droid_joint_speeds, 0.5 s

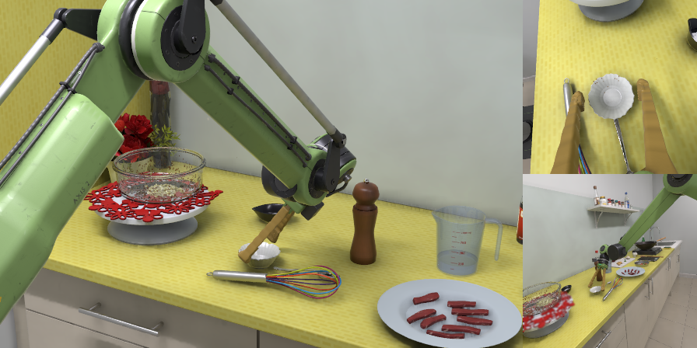R joints 6 52 129 36 93 84, 895 53 922, 0 59 -81, 100 0 0, 96. Torso joints 303. Camera -454 -716 1631, 82 46 -34, 49 -87 0

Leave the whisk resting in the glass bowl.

[-0.16, -0.27, -0.12, -0.57, -0.08, 0.04, 0.20, 0.000]
